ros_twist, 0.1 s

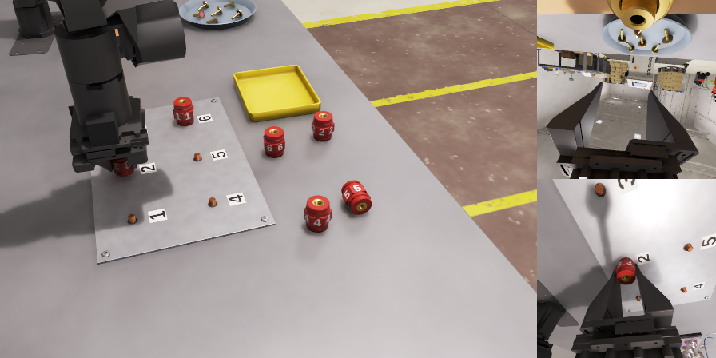R 268 -188 25, 0 -1 -100, 100 9 0, 27. L 358 296 106, 89 -6 -46, 10 99 7, 75. Camera 395 -759 435, 8 78 -63, 99 -12 -2

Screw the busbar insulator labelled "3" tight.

right_twist: {linear: {x: 0.000, y: -0.001, z: 0.000}, angular: {x: 0.03, y: 0.00, z: -0.85}}
right_gripper: {position: 0.024}
left_twist: {linear: {x: 0.000, y: 0.000, z: 0.000}, angular: {x: 0.00, y: 0.00, z: 0.00}}
left_gripper: {position: 0.075}
